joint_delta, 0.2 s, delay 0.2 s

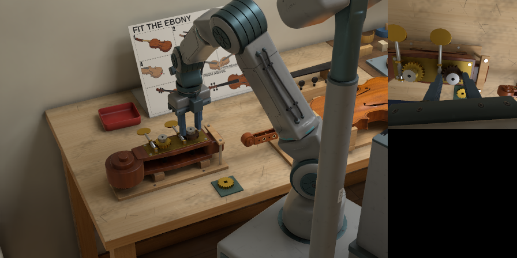R joints -32 26 -41 115 23 46 168, 503 -6 137, 1 0 -100, -16 -99 0, 40. Torso joints 495. Base. Camera -615 969 1173, 61 -54 -57, -68 -74 -3

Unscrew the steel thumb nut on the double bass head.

R490513486504522494480500 T501 B500500500
